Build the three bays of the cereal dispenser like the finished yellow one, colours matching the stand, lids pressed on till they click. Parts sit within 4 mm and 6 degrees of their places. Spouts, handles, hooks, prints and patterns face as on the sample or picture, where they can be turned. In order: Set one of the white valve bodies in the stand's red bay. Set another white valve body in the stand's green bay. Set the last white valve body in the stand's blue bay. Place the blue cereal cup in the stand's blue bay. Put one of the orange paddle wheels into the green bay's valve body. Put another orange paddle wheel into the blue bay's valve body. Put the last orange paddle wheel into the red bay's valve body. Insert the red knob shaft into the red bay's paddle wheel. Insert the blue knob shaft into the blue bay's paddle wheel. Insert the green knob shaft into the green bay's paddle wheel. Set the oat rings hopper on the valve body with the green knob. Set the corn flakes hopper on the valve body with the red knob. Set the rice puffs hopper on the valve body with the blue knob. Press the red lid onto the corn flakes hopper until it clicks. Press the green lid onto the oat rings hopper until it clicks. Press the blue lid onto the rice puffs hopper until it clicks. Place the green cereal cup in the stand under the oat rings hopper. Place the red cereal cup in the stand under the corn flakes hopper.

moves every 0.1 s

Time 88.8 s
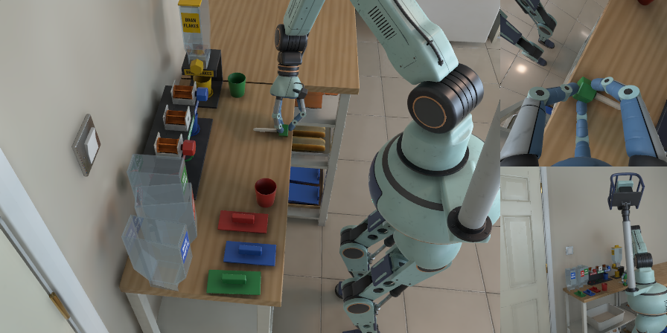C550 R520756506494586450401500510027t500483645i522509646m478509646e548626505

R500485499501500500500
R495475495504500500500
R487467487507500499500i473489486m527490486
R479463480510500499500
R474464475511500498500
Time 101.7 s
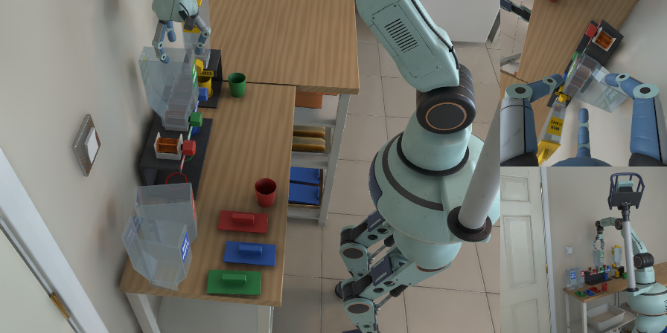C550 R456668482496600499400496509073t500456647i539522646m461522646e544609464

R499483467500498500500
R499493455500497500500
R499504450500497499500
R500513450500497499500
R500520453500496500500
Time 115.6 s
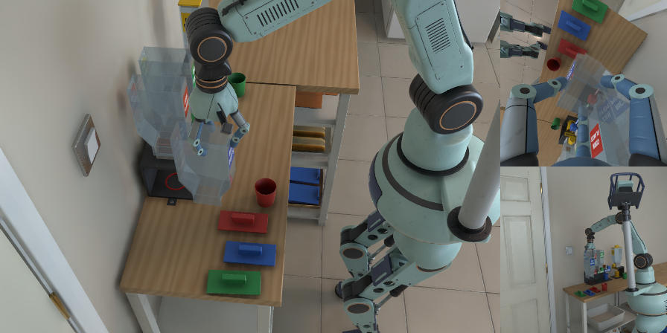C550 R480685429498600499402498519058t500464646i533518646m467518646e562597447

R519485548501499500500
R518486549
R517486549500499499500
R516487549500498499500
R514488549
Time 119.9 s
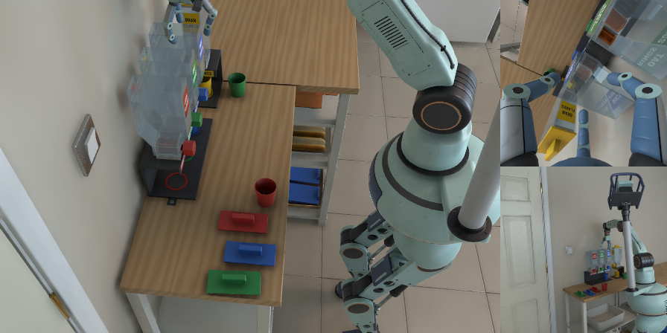C550 R458673508495600501401495509080t500452647i542524646m458524646e541614475

R500487500
R500494500
hold
hold
R507494492t500506500i495497500m505497500
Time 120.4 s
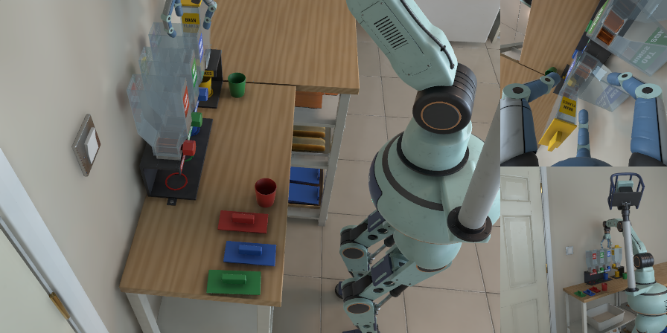C550 R458669508496600501401495509080t500452647i542524646m458524646e541614475

R515487485t500512500i490494500m510494500
R520482480t500512500i490494500m510494500
R522482477t500512500i490494500m510494500
R523493470t500512500i490494500m510495500
R523508464t500506500i491495500m509495500
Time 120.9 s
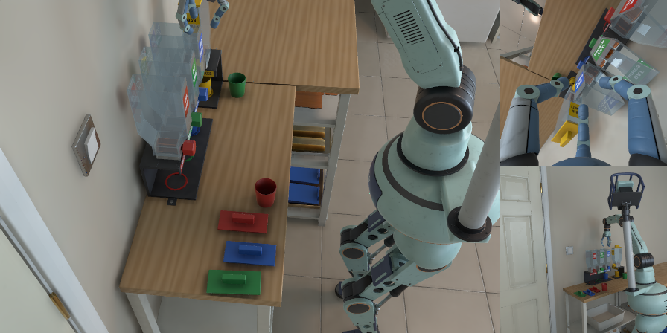C550 R469662496495600501401495510049t500469647i529517647m471516646e554602467

R522520461t500505500i496498500m504498500
R520528461t500501500
R517533463t500506499i496498499m504498499
R514536465499500499500t500501500i498499500m502499500
R513539466t500504499i495497499m505497499
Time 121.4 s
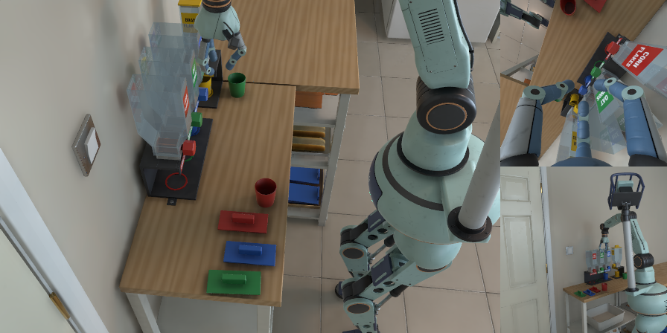C550 R479678475496600501401496510035t500476646i523513646m478513646e564596459

R512540466t500498500i500500501m500500501
R512540467499500499500
R512540468
R511541469
R510541469
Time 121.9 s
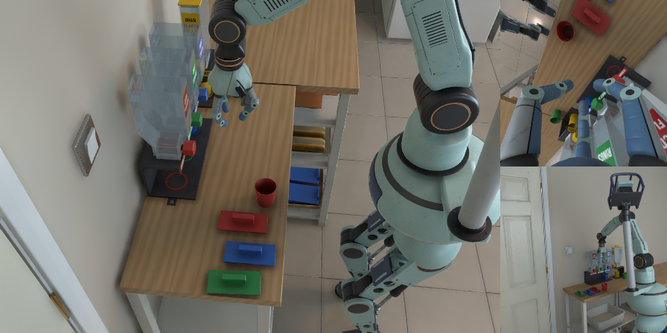C550 R485701457497600500401497510036t500474646i522513647m478513647e563596454

R511542469499500499500
R510542469
R510542470
R511542470
R510542470500501500500
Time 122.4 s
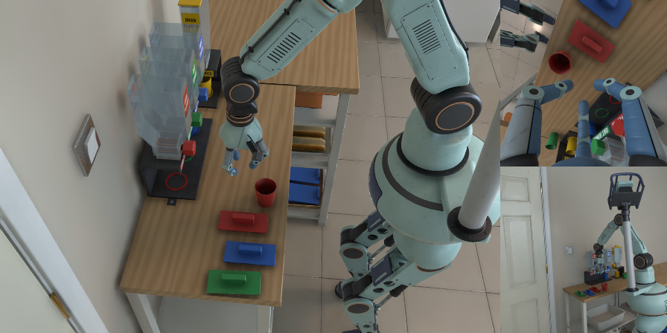C550 R491724440498600500401498510036t500474646i522513647m478513647e554601448

R510543470
R509539473499500500500
R508534477
R506526484
R503518490
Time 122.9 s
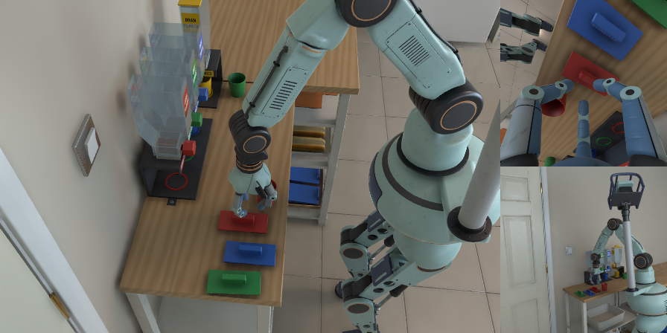C550 R495744427499600500401499511036t500474646i522513647m478513647e543610440

R501509495
hold
hold
hold
R500511501
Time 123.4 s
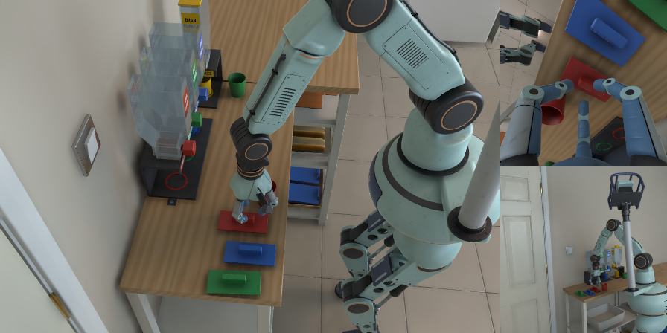C550 R496747425498600499401498511036t500474646i522513647m478513647e541611439

R500522501
R500522501
R500517501
R500509500500500500500
hold
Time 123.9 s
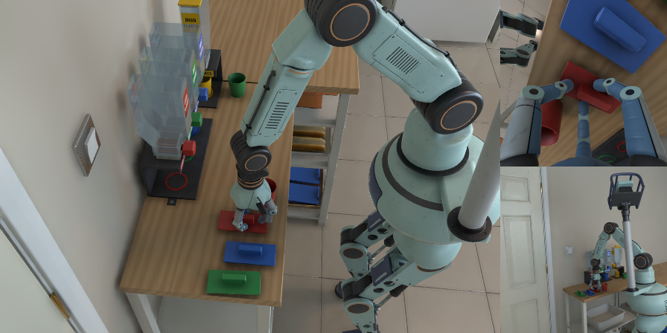C550 R496756425499600499401499511036t500474646i522513647m478513647e535617438

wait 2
Rt500505500i495497500m505497500
hold
Rt500505500i495497500m505497500
R500501500t500505500i494497499m505497499
Rt500505500i495497499m505497499
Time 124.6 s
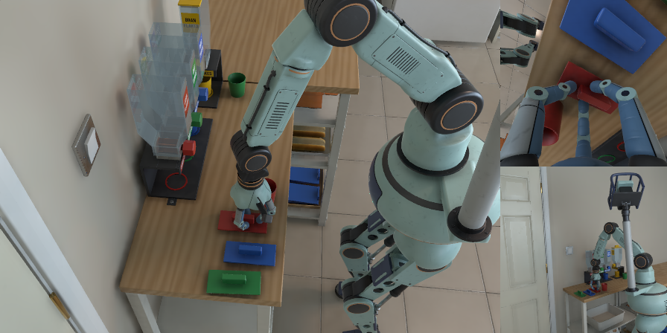C550 R496756425499600499401499511025t500479646i518510647m483510647e535617438

R500500500t500505500i495497500m505497500
Rt500505500i496497500m504498500
Rt500505500i500501500m499500500
Rt500503498i494497497m505497497
Rt500509495i486492492m514492492
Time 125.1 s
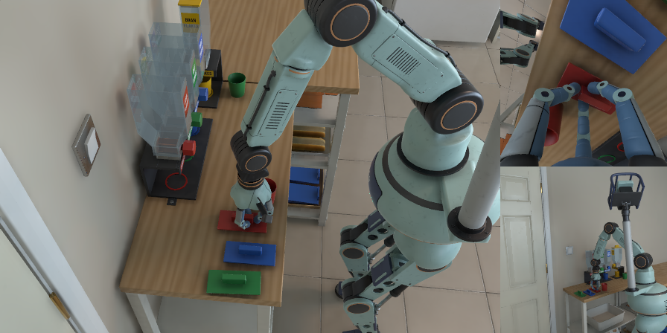C550 R496757425499600499401499511015t500486647i514508647m486508647e535617438

Rt500513492i479488486m522488486
Rt500514492i479488486
R500494500i479490487
R500483500m521491487
R499470501i479490487
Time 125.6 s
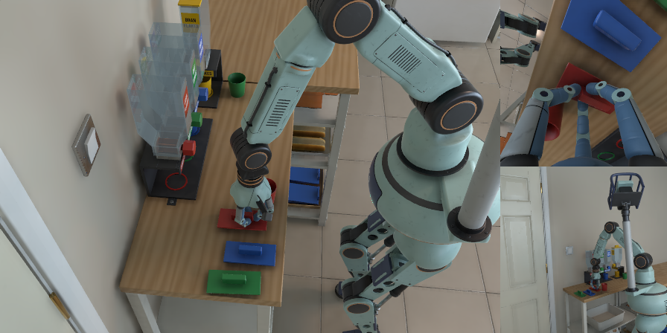C550 R496753425499600499401499511010t500487645i512506646m488506646e538615439

R497459501
R494452502
R491448503
R487447504
R484449504
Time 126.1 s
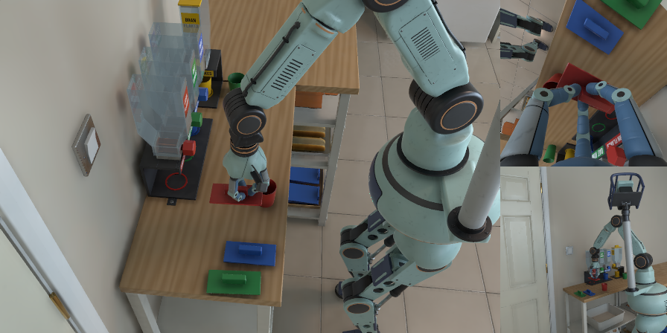C550 R493730426498600499401498511010t500487645i512506646m488506646e552603443

R482451505
R480451507
R479452508
R478452508500499500500
R478452508t500512494i478491487m522492487
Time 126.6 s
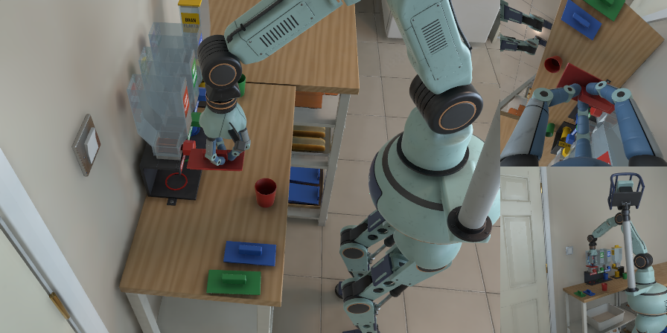C550 R481699430499600499400499510010t500487645i512506646m488506646e558599446

R479452509
R480452511
R480452513
R479454515
R477456519
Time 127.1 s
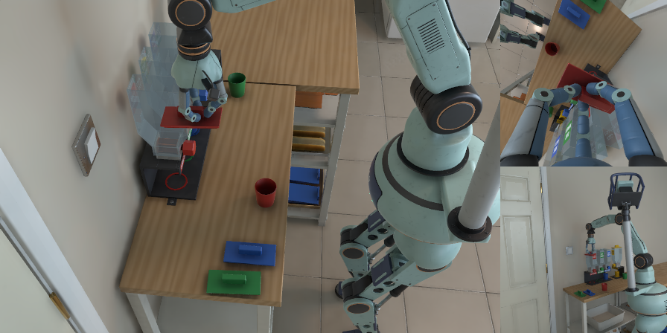C550 R470672437499600499400499510010t500488645i512507646m488506646e556600448

R474463525
R471473532
R470486535
R471499535i477491486
R476509527
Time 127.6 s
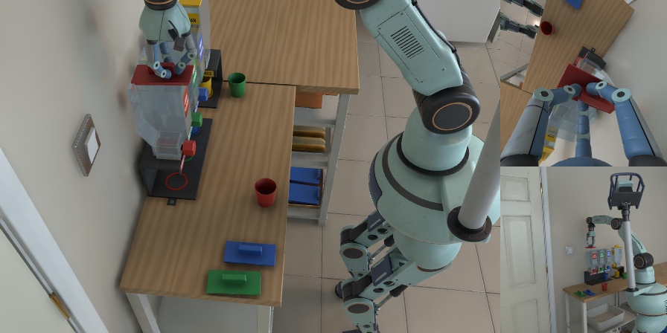C550 R455660454499600499400499509010t500488645i512507646m488506646e542610454

R484514516
R492512507
Rt500511494m523492486
R500501500
hold
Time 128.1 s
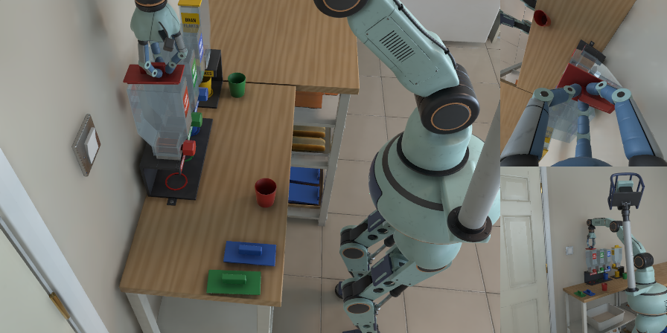C550 R451664458499600499400499509010t500488645i512507646m488507646e537614455

hold
R501505499501500503500
R502510498501501505500
R503512498501501504500
R501513499t500510495i476491485m523493486
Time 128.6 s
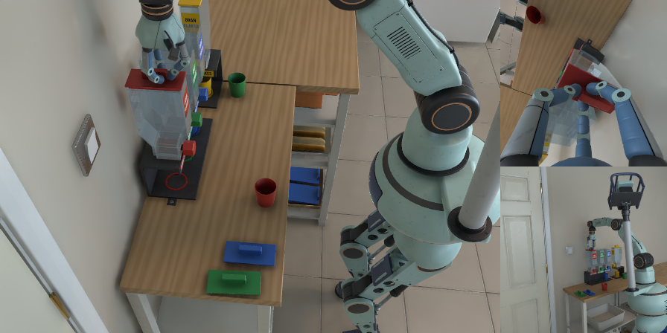C550 R451668457493600501401493510010t500488645i512507646m488507646e541610455

R499512500500500500500
R499510501499500498500
R500512500499500497500i477492486
R499517500500500497500
R499521500500500497500t500512493i480488487m520489487
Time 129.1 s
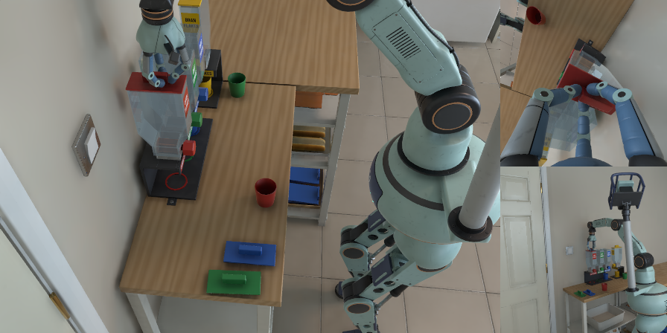C550 R451671458495600500401495511010t500489644i512507645m488507645e540611455

R498524500
R498524500
hold
R497517500
R497511500500500499500
R498505500501500501500
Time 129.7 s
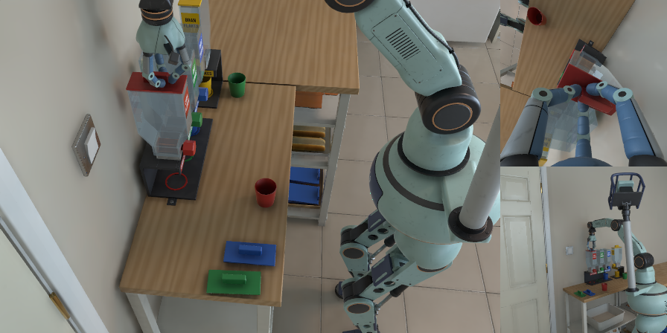C550 R451671458495600500401496511010t500488643i512507644m488506644e540611455

R499501499501500502500
R500501499
R500501500
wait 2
Rt500507497i489495495m510495495
Rt500501500i499500500m501500500
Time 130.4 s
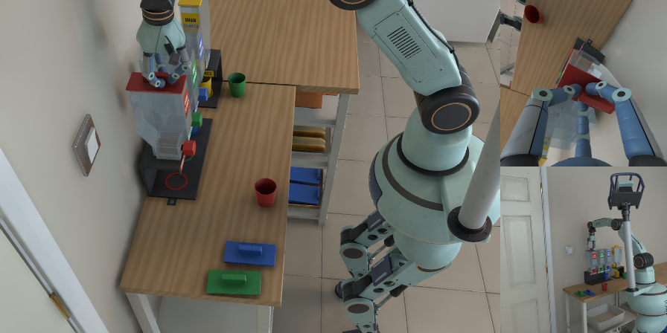C550 R451670457494600500401494511011t500487644i512506645m487506645e542610455

Rt500498500i502501500m498501500
Rt500496500i503502500m497502500
Rt500490501i508505500m493504500
Rt500487502i510506501m491506501
Rt500486502i511507501m491507501
Rt500487502i509506501m493506501
